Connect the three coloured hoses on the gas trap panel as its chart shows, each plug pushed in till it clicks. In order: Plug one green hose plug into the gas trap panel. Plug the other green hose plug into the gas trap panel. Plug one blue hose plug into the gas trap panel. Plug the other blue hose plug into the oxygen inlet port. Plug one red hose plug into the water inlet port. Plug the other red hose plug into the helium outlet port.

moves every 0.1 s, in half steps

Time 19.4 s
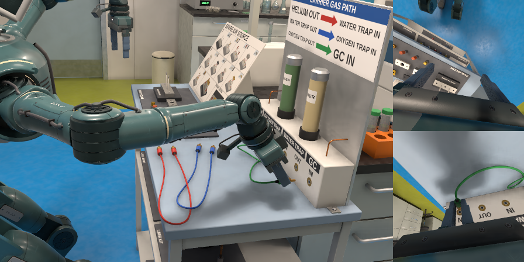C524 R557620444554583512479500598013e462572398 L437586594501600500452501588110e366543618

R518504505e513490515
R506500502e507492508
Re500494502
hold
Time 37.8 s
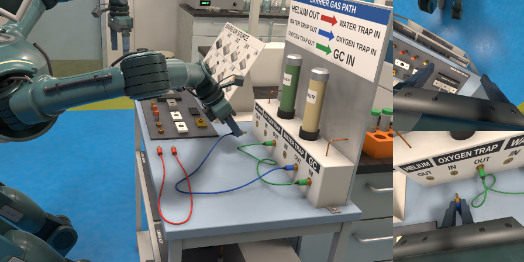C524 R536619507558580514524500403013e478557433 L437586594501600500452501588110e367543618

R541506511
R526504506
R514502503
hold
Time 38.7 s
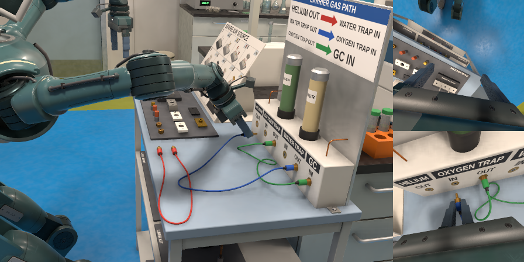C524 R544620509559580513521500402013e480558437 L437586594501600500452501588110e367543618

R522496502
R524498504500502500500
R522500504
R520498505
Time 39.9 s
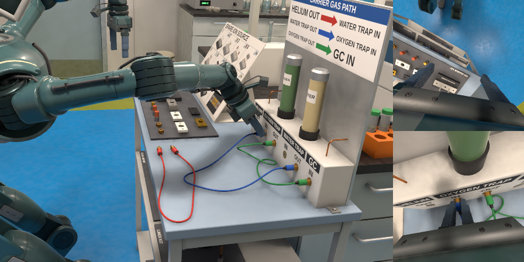C524 R554620511559580512520500402013e481561443 L436585594501600500452501588110e366543618

hold
hold
R522496500502500494500
R512498499502500496500
R504498500500500500500
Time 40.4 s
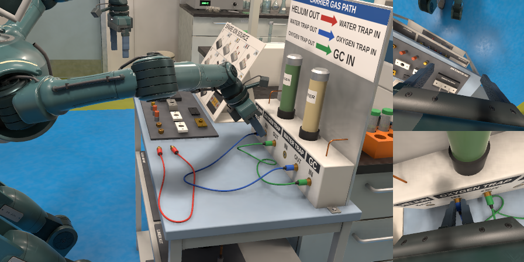C524 R554620511559580512521500402013e481561443 L437586594501600500452501588110e367543618

R498500500500500502500
R496500500
R496500500500500500518
hold
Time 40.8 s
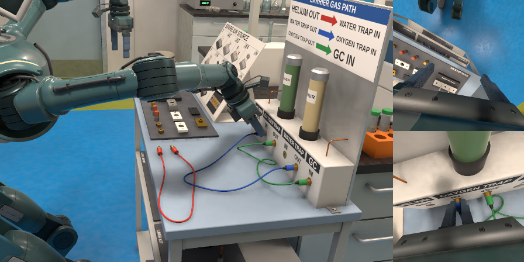C524 R554620511558580512521500402013e481561442 L437586594501600500452501588110e367543618

hold
hold
R498498500
R488480497
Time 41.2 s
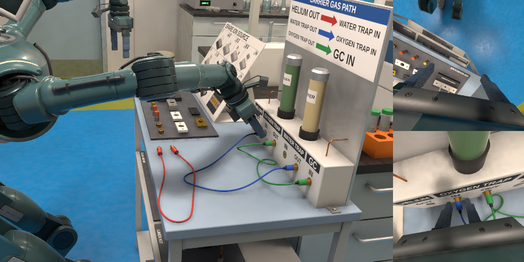C524 R553620511558580512521500402031e481561442 L437586594501600500452501588110e367543618

R474464494e489474481
R457458485500496500500e486470465
R448464480500486500500e482478447
R448478480500464500500
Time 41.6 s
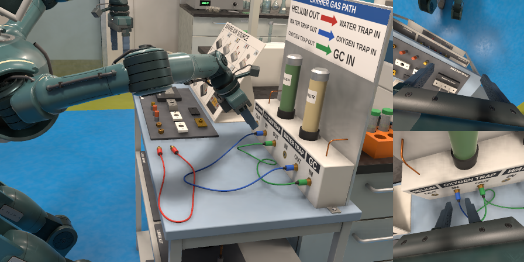C524 R544611508558580515525500403031e478555434 L437586594501600500452501588110e367543618

R450494479500440500500
R446500476500428500500
R438504470500426500500
R432504469502428500500
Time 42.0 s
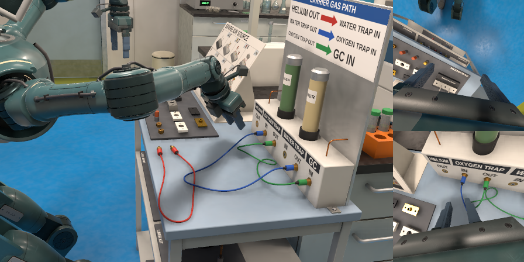C524 R532611503544580541569500427031e472562414 L437586594501600500452501588110e367543618

R432504467502428500500
R431504465500426500500
R429506463500424500500
R427506463500426502500
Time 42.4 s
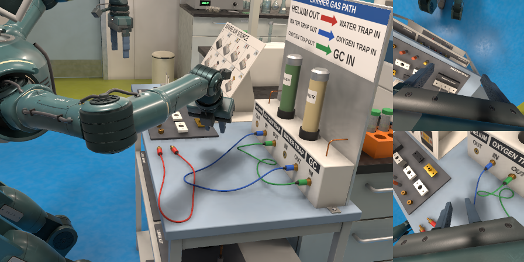C524 R516612495516579559597500475031e465570401 L437586594501600500452501588110e366543618

R429506461500426502500e480514475
R435506464500426500500e491508489
R442506470500430500500e502504502
R448516478500448502500e502502502
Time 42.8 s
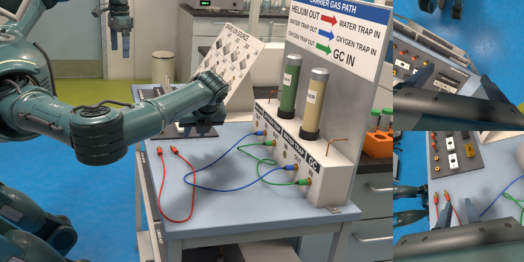C524 R501613487483579559596500529031e463573398 L437586594501600500452501588110e367543618

R453524491500466502500
R466532506500482500500
R479536519
R489528517
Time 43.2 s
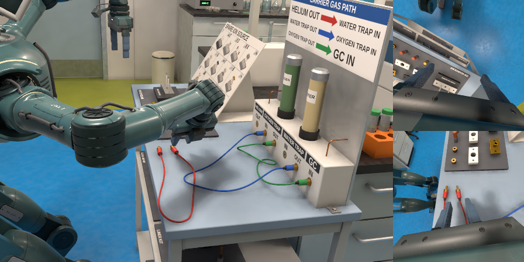C524 R494618487473579556590499544031e463574399 L437586594501600500452501588110e366543618

R497514508
R500504504
hold
hold
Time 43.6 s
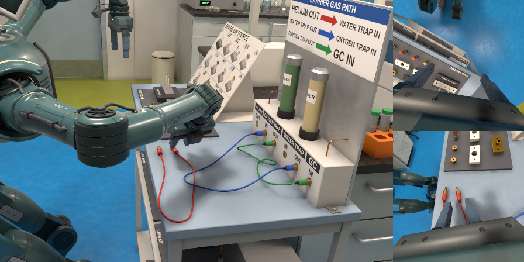C524 R493621490473579555590500544031e464574399 L437586594501600500452501588110e366543618

hold
hold
R497510510500500500492
R491522521
R490528525
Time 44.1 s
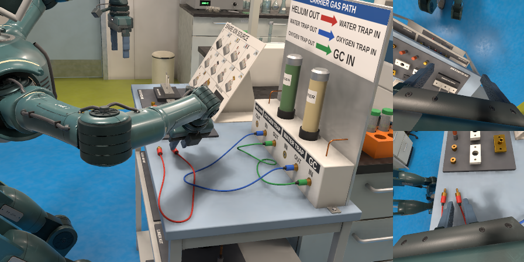C524 R492624492473579555590500544023e465574400 L437586594501600500452501588110e366543618

R490528523
R491526519
R493520515
R495512508
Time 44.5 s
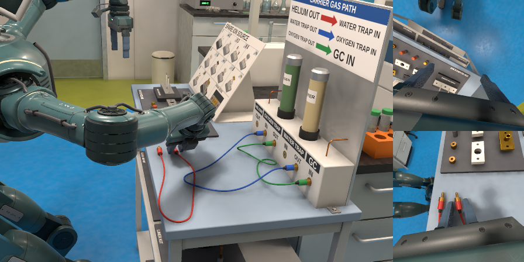C524 R490629496473579555590500544023e467575402 L437586594501600500452501588110e366543618

hold
R500500500
R500500500500500500477
hold
hold
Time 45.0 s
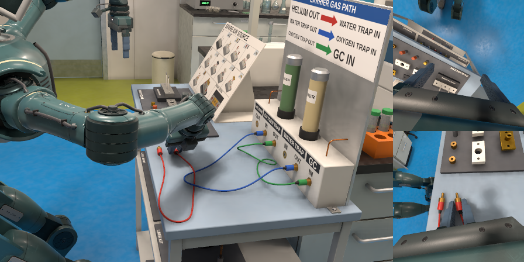C524 R490629496473579555590500544014e467575403 L437586594501600500452501588110e366543618

R502502502
hold
R500502500
hold
hold
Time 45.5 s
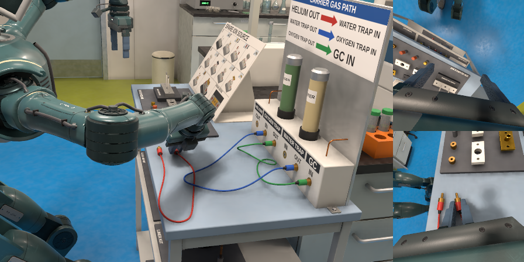C524 R490629497473579555590500544013e467575403 L437586594501600500452501588110e366543618

R500476500
R502450498
R514432493500502500500
R527430490500510502500
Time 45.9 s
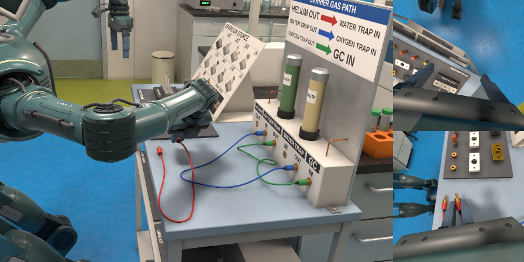C524 R492620496474579555590500543013e466573402 L437586594501600500452501588110e366543618

R537450487500534502500e485488485
R545478487498558500500e474496472
R557494482498572500500e474504472
R568500475500576500500e476504476
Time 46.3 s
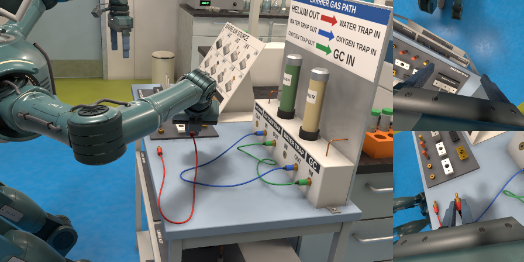C524 R504613492500579561600501498013e462572398 L437586594501600500452501588110e367543618

R574502471500576500500e483504483
R576502469498574500500
R576502469498574500500
R574504467500576502500
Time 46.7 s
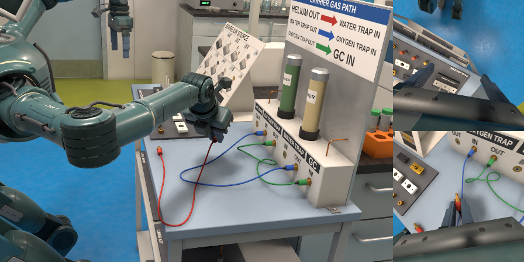C524 R519614486529580553587501451013e460573396 L437586594501600500452501588110e367543618

R572504465500576502500
R572502463498576500500
R566502465498576500500
R558504470500572500500e529474538
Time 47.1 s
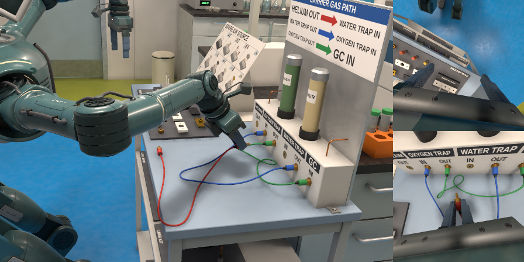C524 R534615478552580528546501411013e464570400 L437586594501600500452501588110e367543618

R557508478500552500500
R557512488500530500500
R554522498
R547522507500504500500
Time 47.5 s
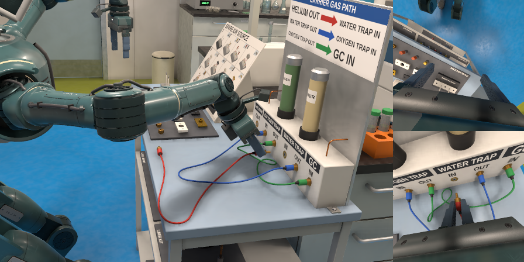C524 R548618475558581513521500402013e470567408 L437586594501600500452501588110e367543618

R530514506
R514506503
R504502502
hold
R500500500
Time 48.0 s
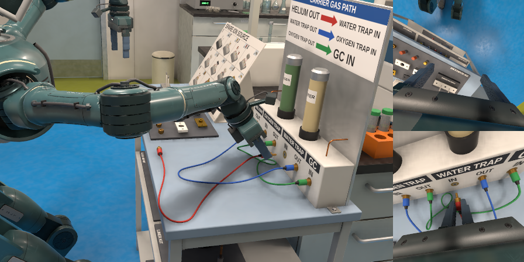C524 R551620476558581513521500402013e472567412 L437586594501600500452501588110e367543618

hold
hold
R510500503
R520502505
R523502506
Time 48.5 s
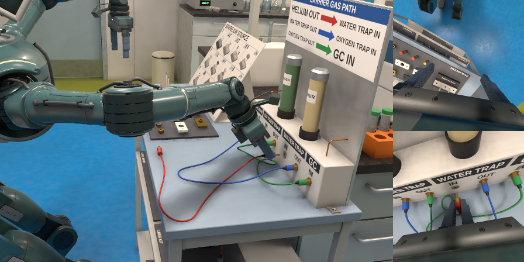C524 R554620476558581512521500402013e473567413 L437586594501600500452501588110e367543618

R522502504
R520500505
R516498505500500498500
R516498503
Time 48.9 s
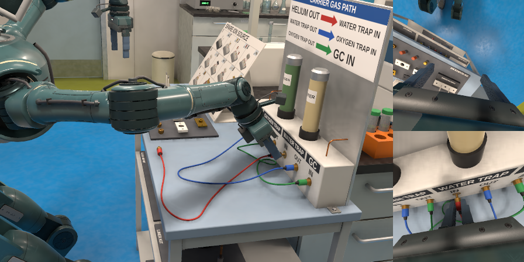C524 R558620477558580512521500402013e474567416 L437586594501600500452501588110e367543618

R520500505502500496500
R524498504501500492500
R526498506501500492500
R532496506503500492500
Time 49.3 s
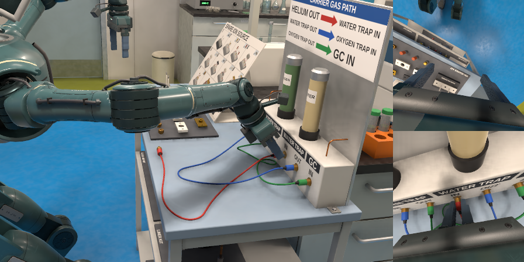C524 R560620478559580512521500402013e475567418 L436585594501600500452501588110e366543618

R537496507503500490500e505494514
R532496506
hold
hold
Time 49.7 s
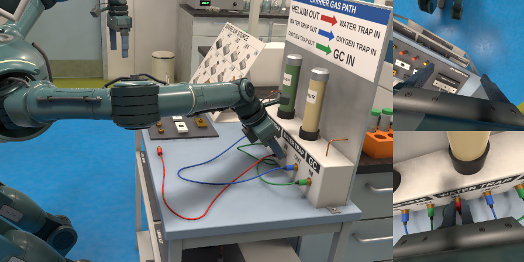C524 R560620478559580512521500402013e476566419 L436585594501600500452501588110e366543618

R520498503502500494500
R510498501502500498500
R502500502500500500500
R496500500500500502500
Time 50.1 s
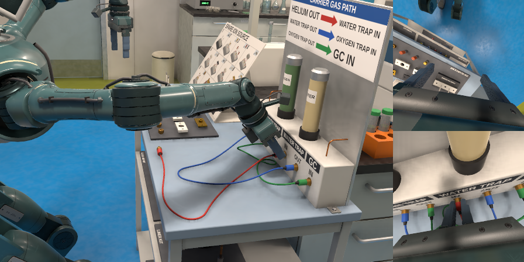C524 R560620478559580512521500402013e476566419 L437586594501600500452501588110e367543618

hold
R496502502500500502518
hold
hold
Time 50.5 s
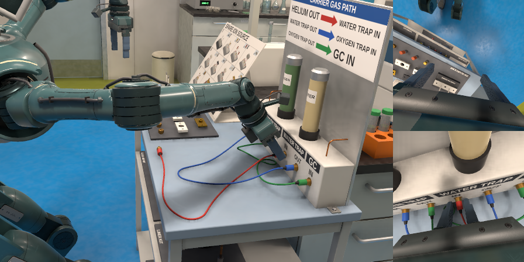C524 R560620478558580512521500402030e476566419 L437586594501600500452501588110e367543618

hold
R498496498
R486480495
R472464494
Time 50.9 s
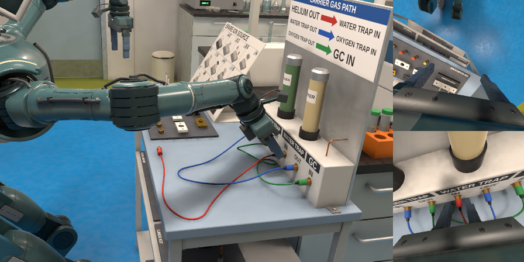C524 R558617477558580512521500402031e475566417 L437586594501600500452501588110e367543618

R453458493500496500500
R440462496500486500500
R426478501500464500500
R414494506500442500500
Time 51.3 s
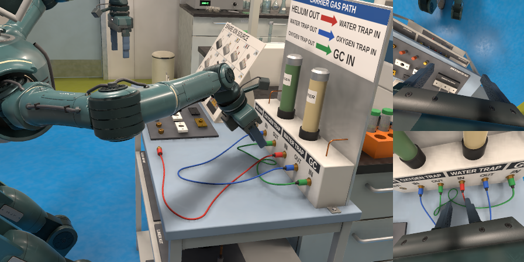C524 R543611477555580524539500408031e468566407 L437586594501600500452501588110e367543618

R400502509500430500500
R388504510502424500500
R384504508502424500500
R380506508502424500500
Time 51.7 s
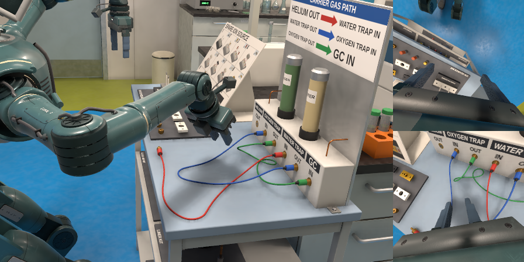C524 R518612479534580550582500443031e457575393 L437586594501600500452501588110e367543618

R380506508502426500500
R380506504500424500500
R386506504500424500500
R396506505502428500500
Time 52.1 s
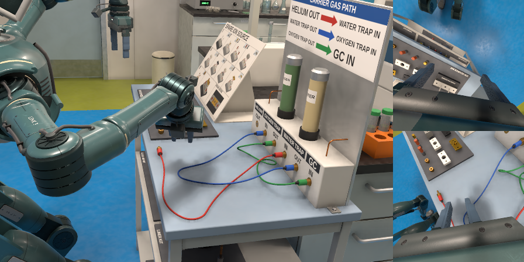C524 R496612480507579561599500489031e449580387 L437586594501600500452501588110e367543618

R418514510502448502500
R441524516500468502500
R463534523
R484536527500496500500
